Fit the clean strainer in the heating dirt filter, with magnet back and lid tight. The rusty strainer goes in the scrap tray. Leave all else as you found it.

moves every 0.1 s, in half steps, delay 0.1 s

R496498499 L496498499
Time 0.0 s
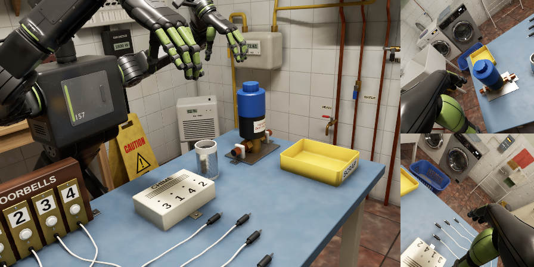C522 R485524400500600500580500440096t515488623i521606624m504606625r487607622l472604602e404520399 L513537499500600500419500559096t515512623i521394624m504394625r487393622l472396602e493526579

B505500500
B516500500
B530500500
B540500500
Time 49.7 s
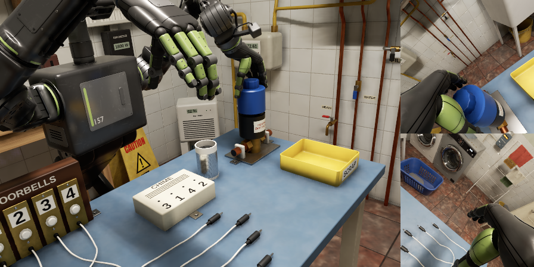C522 R491524367500600500580500440096t515488623i521606624m504606625r487607622l472604602e411523375 L530555470500600500422500438096t516511623i521395624m504395626r488395622l473400605e500492527

L498498504500610500500i500501500
L497500506500608500500
L497500506500608502500e517564601
L497500506500606502500
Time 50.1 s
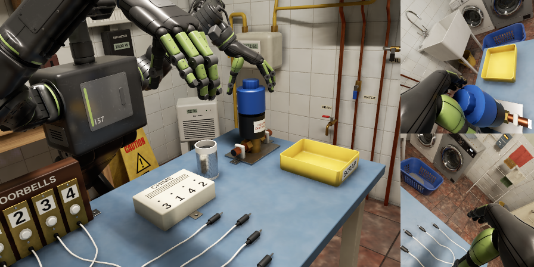C522 R491524367500600500580500440096t515488623i521606624m504606625r487607622l472604602e412523375 L530555470500600500400500506096t516511623i521396625m504395626r488395622l473400604e506502550

L497498506500602500500
L497500506500598500500
L500500502500598502500e521568525
L500500502500598502500e530572504
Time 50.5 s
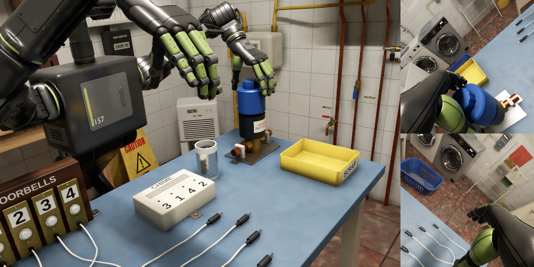C522 R491524367500600500580500440096t515488623i521606624m504606625r487607622l472604602e412523375 L529556471500600501441500580096t516511623i521396624m504395626r488395622l473400604e509516566

L500500502498588502500
L498500500498572500500
L496498498500546498500
L496498499500520500500
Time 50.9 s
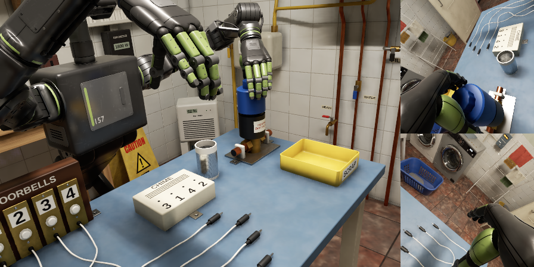C522 R491524367500600500580500440096t515488623i521606624m504606625r487607622l472604602e411523375 L530556471500600500501500600096t516511623i521396624m504395626r488395622l473400604e514527565

hold
hold
Lt500496501i500502501m500502500r500501500l499503501
Lt499484501i500515501m500511500r500511500l500511505
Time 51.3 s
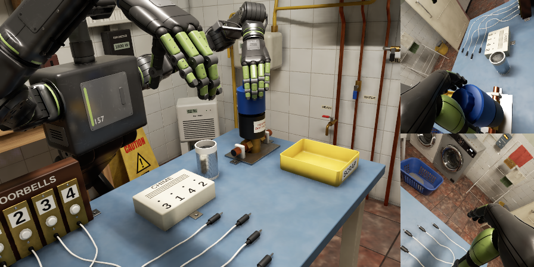C522 R491524367500600500580500440096t515488623i521606624m504606625r487607622l472604602e411523375 L530556471500600500509500600096t516511623i521396624m504395626r488395622l473399604e515528563

Lm500511500l500512504
Lt500488500i500510500m500511500r500510499l500512502
Lt500489500i500496500m500512500r500511500l500505500
Lt500496500i500502500m500499500r500506500l500498500
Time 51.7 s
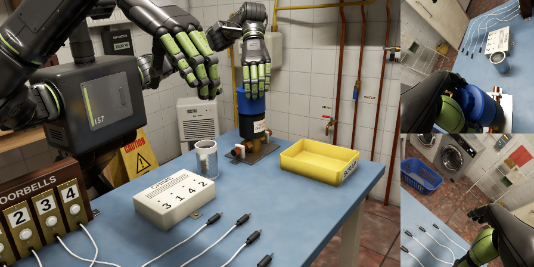C522 R491524367500600500580500440096t515488623i521606624m504606625r487607622l472604602e411523375 L530557471500600500509500600075t515497624i521407625m504406626r488406622l473414609e515528563

Lt500488500i500508500m500501499l500494500
L498496500t501480499i500512500m500504499r500502500
Lt501476499i500513501m500507500r500503500
L498496500500482498500
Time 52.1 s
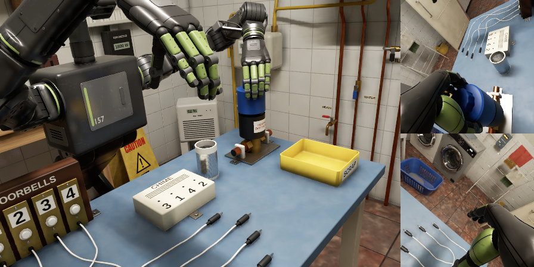C522 R491524367500600500580500440096t515488623i521606624m504606625r487607622l472604602e411523375 L530557471500600500509500600074t515495624i521407625m504406625r488412622l473410609e515528563

L498494500500456498500t500476498i499513500m500508500r500503500l500501500
L498494498500432500500i499514500
L498494498500412500500
L498494498500402498500
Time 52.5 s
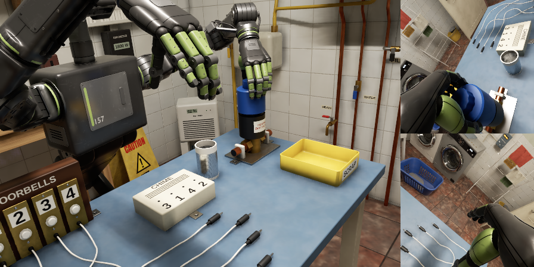C522 R491524367500600500580500440096t515488623i521606624m504606625r487607622l472604602e411523375 L530556471500600500480500598073t516495624i521407625m504407625r488413622l473412609e513526566

L498494498500400498500e494452471
L501494496500398500500
L501494496500396500500
L500494498500392500500e495434415
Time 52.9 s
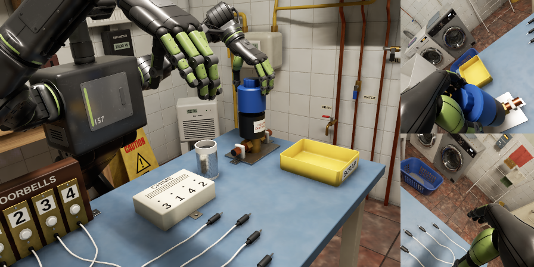C522 R491524367500600500580500440096t515488623i521606624m504606625r487607622l472604602e412523375 L530555471500600500419500559073t515495624i521407625m504407625r487413622l473411609e512517561

L500496498500390498500
L498496498500398498500
L498498500500418500500e490468420
L498496502502442500500e485470446
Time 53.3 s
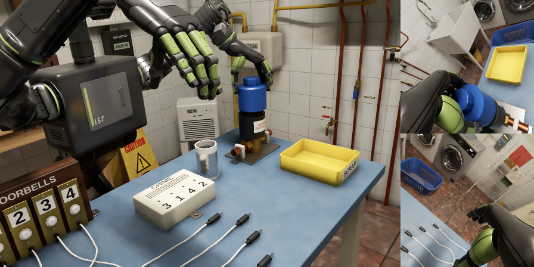C522 R491524367500600500580500440096t515488623i521606624m504606625r487607622l472604602e412523375 L530555470501600500400501492073t515495624i521407625m504407625r487413622l473411609e510505542

L498496502500472500500
L498498502500492500500
hold
hold
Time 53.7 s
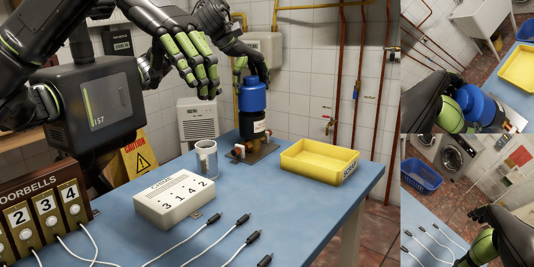C522 R491524367500600500580500440096t515488623i521606624m504606625r487607622l472604602e411523375 L531554470501600500409501458073t515495624i521407625m504407625r487413622l473411609e508502535

L498480500
L498460500500504500500
L498442502500510500500e474468511
L496436499500516500500e468464512
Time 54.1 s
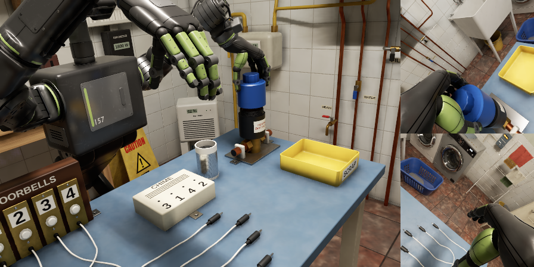C522 R491524367500600500580500440096t515488623i521606624m504606625r487607622l472604602e412523375 L531551470500600500409501459072t515494624i521408625m503407625r487413622l473411609e508500535

L494446485500518500500e480476497
L492470465500520500500e493490479
L492500436500526500500e501500462
L488524416500534500500e509510449
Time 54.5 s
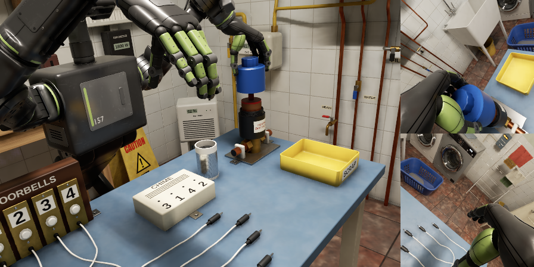C522 R491524367500600500580500440096t515488623i521606624m504606625r487607622l472604602e411523375 L530540466500600500404500471072t515494624i521408625m503407625r487413622l473411609e503495535

L485542409498540500500t499477498i499513501m501508500r501503500e513518447
L485552411498544500500e522530450
L486564418498546500500
L489572424498546500500
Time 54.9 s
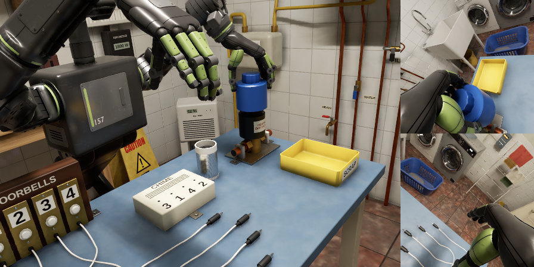C522 R491524367500600500580500440096t515488623i521606624m504606625r487607622l472604602e412523375 L527549447500600501400500500072t515494624i521408625m504407625r487412622l473411609e506499523

L490580434498546500500
L491586442498544502500
L492594455498540502500e525550477
L494596467498538500500e522548485
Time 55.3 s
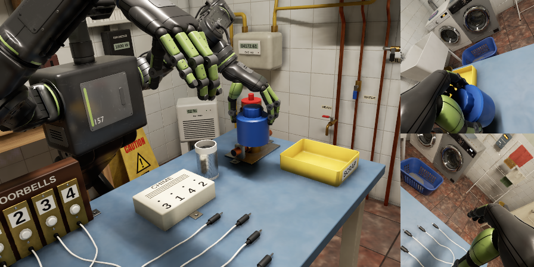C522 R491524367500600500580500440096t515488623i521606624m504606625r487607622l472604602e411523375 L526566432500600501406500534072t514494624i521408626m504407626r487412622l473411609e511509516

L496588483498530500500e521546493
L499576496498522500500e518542498
L500554502498512500500
L500532502
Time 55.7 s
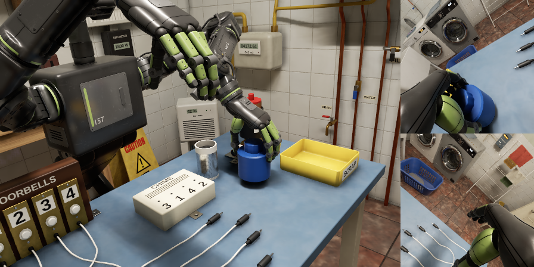C522 R491524367500600500580500440096t515488623i521606624m504606625r487607622l472604602e411523375 L525586426500600500416500554072t514494624i521408626m504407626r487412622l473411609e516518513

L498514502
hold
hold
hold
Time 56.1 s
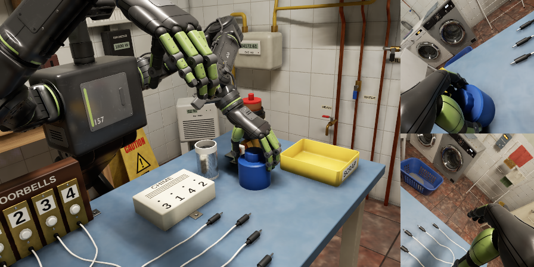C522 R491524367500600500580500440096t515488623i521606624m504606625r487607622l472604602e411523375 L525590426500600499417501556072t514495624i521408626m504407626r487412622l473411609e516520513

Lt501482499i498510500m501506499r501502500
Lt500494500i499503500m500502500r500501500
Lt500501500i500499500m500499500r500499500l500499500
Lt500503500i500497500m500497500r500497500
Lt500504500i500496500m500495500r500494500l500496499
Lt500510500i500492500m500492500r500489500l500490496
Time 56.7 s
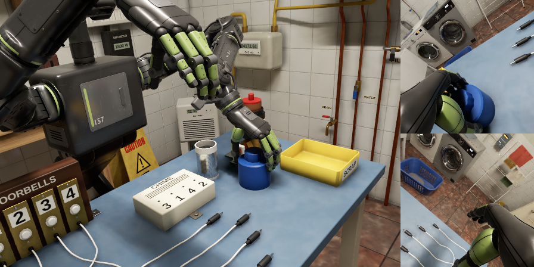C522 R491524367500600500580500440096t515488623i521606624m504606625r487607622l472604602e412523376 L525590426500600500417500556076t514497624i521406625m504405625r487411622l472410609e516520513

Lt501508500i500496500m500497500r500492500
Lt501504500
Li500502500m500502500
L500496502
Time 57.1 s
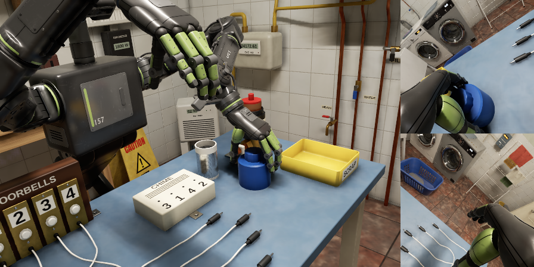C522 R491524367500600500580500440096t515488623i521606624m504606625r487607622l472604602e412523375 L525590427500600500417500556090t515506624i521401625m504400625r487401622l472401605e516520513

L500492502
L500480502
L500466502
L499444504500502500500
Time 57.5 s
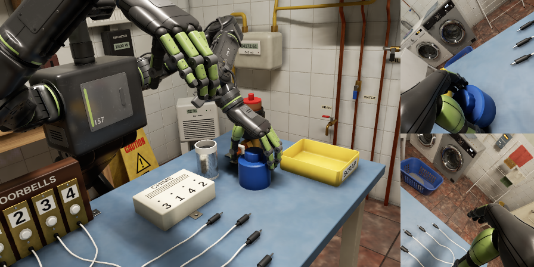C522 R491524367500600500580500440096t515488623i521606624m504606625r487607622l472604602e411523375 L525588427500600500417500556089t515506624i521401625m504401625r487401622l472400605e516520513

L499426508e488466515
L501416524
L504416545
L506426563
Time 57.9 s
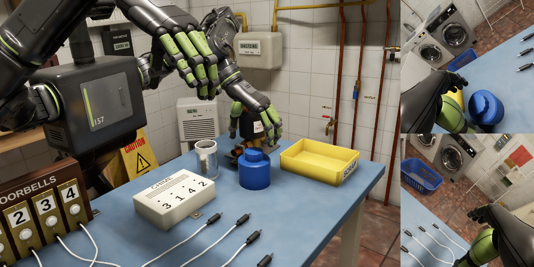C522 R491524367500600500580500440096t515488623i521606624m504606625r487607622l472604602e411523375 L525574429500600500417500556089t515506624i521401625m504401625r487401622l472400605e514513518

L509438576
L509448586502502500500e495488584
L511456590e493494588
L511466592e493506590
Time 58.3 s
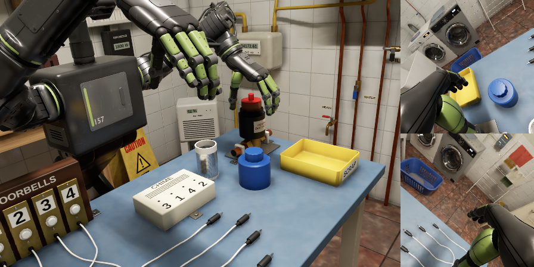C522 R491524367500600500580500440096t515488623i521606624m504606625r487607622l472604602e411523375 L527559447500600500418500557089t515506624i521401625m504401625r487401622l472400605e514509535

L511474592e491518590
L509486588e489524583
L509502576e491528571
L504520549500502500500
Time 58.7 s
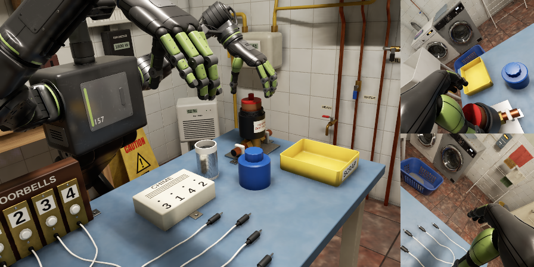C522 R491524367500600500580500440096t515488623i521606624m504606625r487607622l472604602e412523375 L529555466500600500418500557089t515506624i521401625m504401625r487401622l472400605e512513554

L501534522
L499538506
L498532500
L498518500
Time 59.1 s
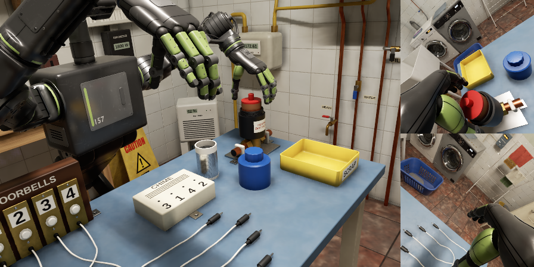C522 R491524367500600500580500440096t515488623i521606624m504606625r487607622l472604602e412523375 L530563471500600500418500558089t515506624i521401625m504401625r487401622l472400605e512518561

hold
hold
hold
Lt500493500i500506500m500506500r500505500l500505502
Lt500487500i500512500m500512500r500511500l500510504
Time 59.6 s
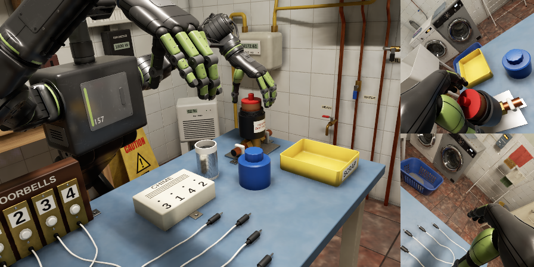C522 R491524367500600500580500440096t515488623i521606624m504606625r487607622l472604602e412523375 L530564471500600500418500558089t515506624i521401625m504401625r487401622l472400605e512519562

Lt500488500i500511500m500512500r500511500
Lt500489500i500511500m500512500r500511500l500511502
Lt500488500i500511500m500512500r500511500l500515501
Lt500489500i500512500m500512500r500512500l500512500
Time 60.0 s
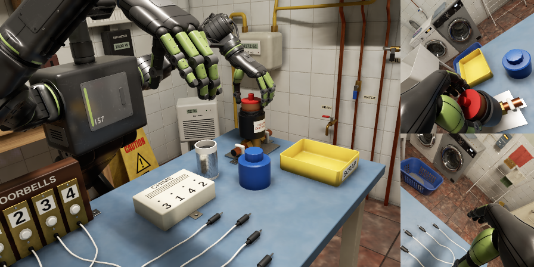C522 R491524367500600500580500440096t515488623i521606624m504606625r487607622l472604602e412523375 L530564471500600500418500558065t515493624i521413626m504413625r487412622l472410609e512519561

Lt500490500i500504500m500512500r500512500l500511500
Lt500497499i500501499m500500499r500503500l500501500
Lt501487498i500505499m500500498l500498500
Lt501479497i499510499m501503498
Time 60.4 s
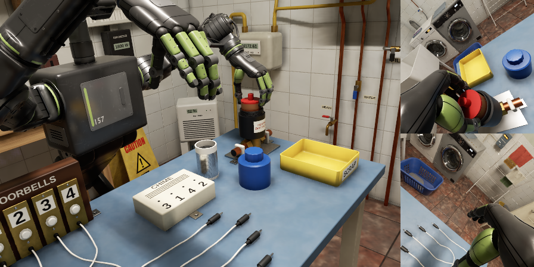C522 R491524367500600500580500440096t515488623i521606624m504606625r487607622l472604602e412523375 L530564471500600500418500558051t515488625i521420626m504422626r487427622l472426609e512519561

L498494500t501479497i499511499m501505499
L498480500t501479496i499514498m500509499r500503500l500502500
L498462500i500515498
L498442500
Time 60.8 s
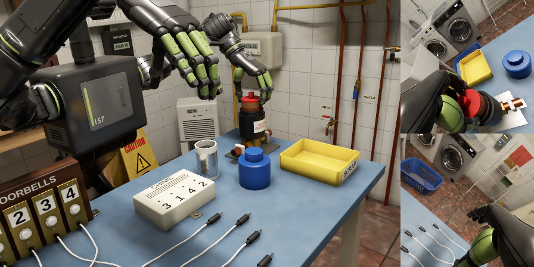C522 R491524367500600500580500440096t515488623i521606624m504606625r487607622l472604602e412523375 L530562471500600500418500558049t515485624i521420625m504421625r487426622l472424609e512519561

L496428499t501479496m501509498e489470493
L496424499e487468492
L498428498e489472489
L509442491
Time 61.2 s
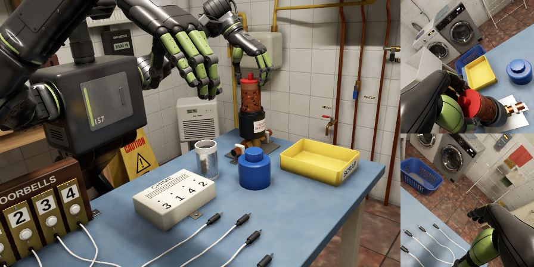C522 R491524367500600500580500440096t515488623i521606624m504606625r487607622l472604602e411523375 L530548471500600500418500558049t515485624i522420625m504421626r487428622l472425609e510513560

L523456479
L543476461500502500500
L561492445
L570506438e516496434
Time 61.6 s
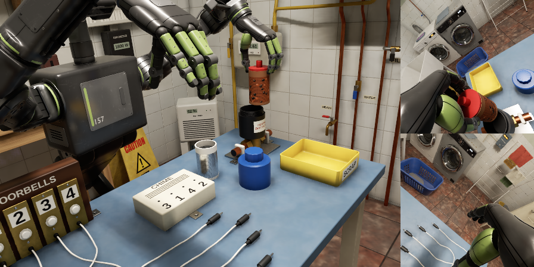C522 R491524367500600500580500440096t515488623i521606624m504606625r487607622l472604602e412523375 L538541464500600500419500558049t515485624i522420625m504421626r487428622l472425609e510510554

L573516437500502498500e515500431
L570524438e517510432
L568532442e517518432
L566540444498502500500e517524432
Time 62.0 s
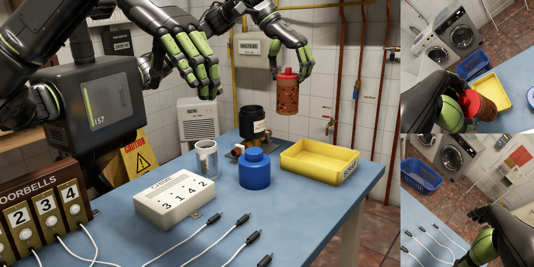C522 R491524367500600500580500440096t515488623i521606624m504606625r487607622l472604602e411523375 L554545451500600501419499559049t515485624i522420625m504421626r487428622l472425609e514510539

L561550447e516532434
L552558456e515536445
L539564467e513538457
L520554482e509528479
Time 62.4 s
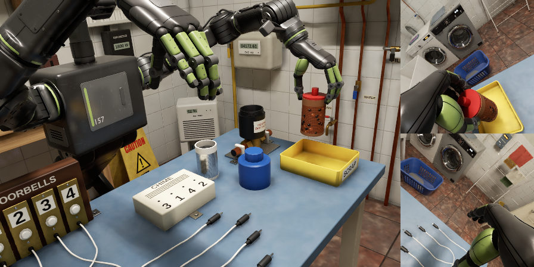C522 R491524367500600500580500440096t515488623i521606624m504606625r487607622l472604602e411523375 L567557440499600501420499560049t515485624i522420625m504421626r487428622l472425609e517516525

L507540495e507520493
L500518500e502508500
L498504502
hold
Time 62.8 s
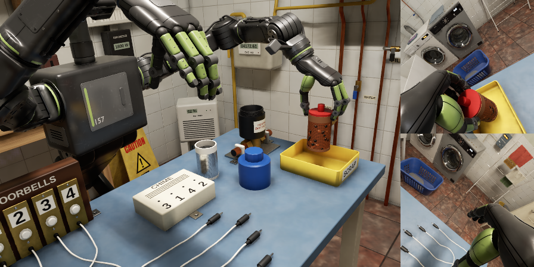C522 R491524367500600500580500440096t515488623i521606624m504606625r487607622l472604602e411523375 L569565438500600500420500560049t515485624i522420625m504421626r487428622l472425609e519521523

hold
L498514502
L498536502
L498554502
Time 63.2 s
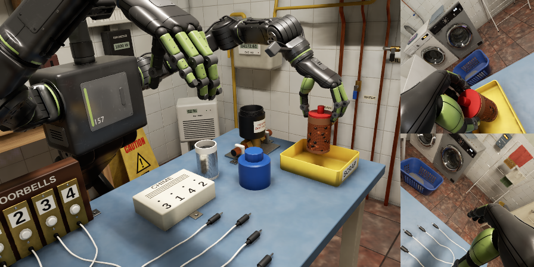C522 R491524367500600500580500440096t515488623i521606624m504606625r487607622l472604602e411523375 L569568438500600500420500560049t515485624i522420625m504421626r487428622l472425609e519521523

L498556502t502479496i499514498
L498544502
L498528502
L498510502
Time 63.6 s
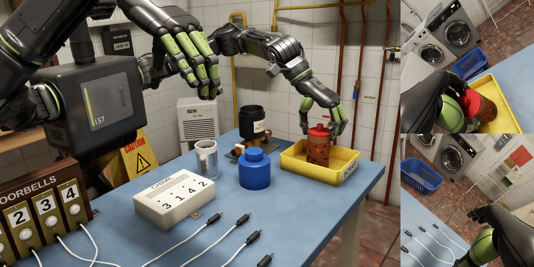C522 R491524367500600500580500440096t515488623i521606624m504606625r487607622l472604602e411523375 L569579438500600500420500560049t516485624i522420625m504421626r487428622l472425609e521526524

hold
hold
hold
L498502502t500489499i499507499m500504499
Lt499500500i500500501m500501500
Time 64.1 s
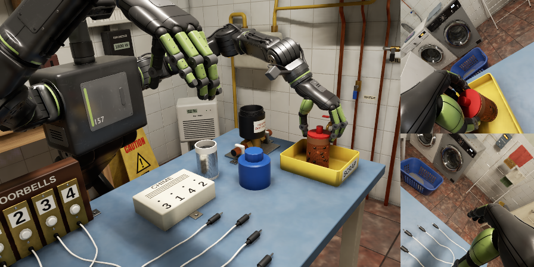C522 R491524367500600500580500440096t515488623i521606624m504606625r487607622l472604602e411523375 L568580438500600500420500560050t516486624i521420625m504421625r487428622l472425609e521527524

Lt500502500i500498500m500498500r500498500l500498500
Lt500504500i500496500m500496500r500495500l500495500
Lt500507500i500493500m500492500r500488500l500487500
Li500494500m500494500r500488500l501490500
Lt499503500i500498500m500497500r500491500
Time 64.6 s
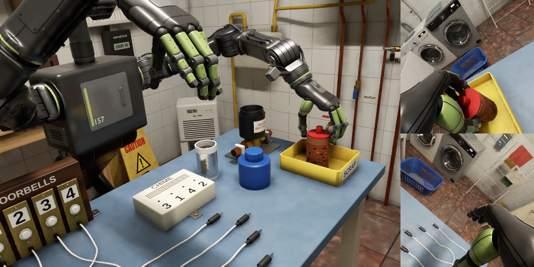C522 R491524367500600500580500440096t515488623i521606624m504606625r487607622l472604602e411523375 L569580438500600500420500560059t516490624i521415626m504417625r487422622l472418610e521527524

Li500501500l500498500
hold
L500494500t500499500
L500488500
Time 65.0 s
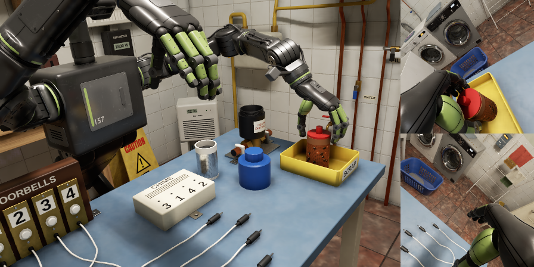C522 R491524367500600500580500440096t515488623i521606624m504606625r487607622l472604602e411523375 L568580438500600500420500560065t515493624i521413626m504413625r487413622l472412609e521527524

L498478502
L496470501l500499500e494484497
L494468501
L494474499
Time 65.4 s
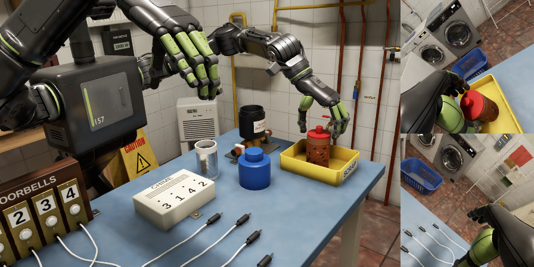C522 R491524367500600500580500440096t515488623i521606624m504606625r487607622l472604602e411523375 L569577438500600500420500560064t515493624i521413626m504413625r487413622l472411609e520525524

hold
hold
L500498502
hold
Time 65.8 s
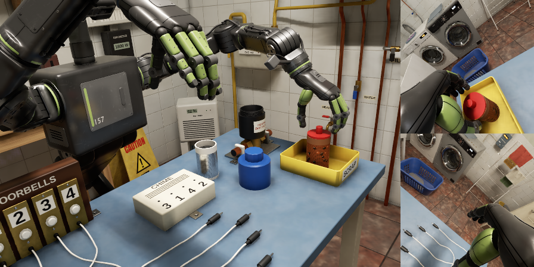C522 R491524367500600500580500440096t515488623i521606624m504606625r487607622l472604602e411523375 L568574438500600500420500560064t515493624i521413626m504413625r487413622l472412609e520524524

Lt500488500i500510500m500512500r500511500l500510500
hold
Lt500489500i500510500m500512500r500512499l500508499
Lt500490500i500513500m500513500r500513499l500508499
Lt500491500i500514500m500513500r500512500l500511500
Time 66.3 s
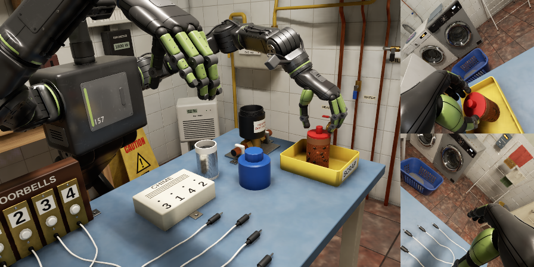C522 R491524367500600500580500440096t515488623i521606624m504606625r487607622l472604602e411523375 L568574438500600500420500560042t515482625i521423626m504425626r487424622l472422610e520524524

Lt500490500i500515500m500513500r500512500l500512500
Lt500489500i500508500m500506500r500507500l500512500
Lt500494500i499503499m500501499r500506500l500507500
Lt500497498i499504498m500501499r500507500l500508500
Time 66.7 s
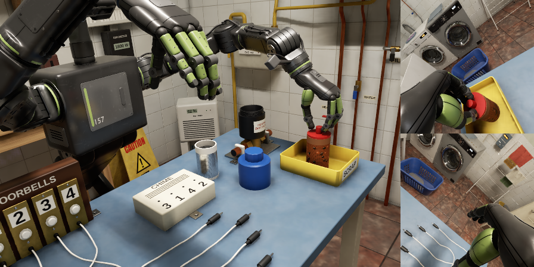C522 R491524367500600500580500440096t515488623i521606624m504606625r487607622l472604602e411523375 L568574438500600500420500560014t515470625i522439626m504440626r487439622l472436609e520524524

Lt501492496i499508497m500503498
Lt501493497i500507498m500503499
Lm500503500r500502500l501502500
hold
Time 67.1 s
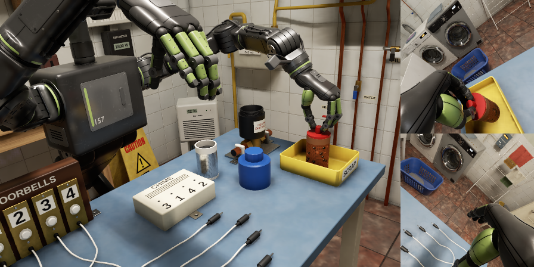C522 R491524367500600500580500440096t515488623i521606624m504606625r487607622l472604602e411523375 L568574438500600500420500560009t515467623i521441625m504443624r487446622l472444609e520524524

Lt500493498i500507498r500502500l500502500
L498486502t500492498i499508498m500502499
L498468502t501489497i499509498m500503499
L496448499t502488496i499509497
L496432499t502488496
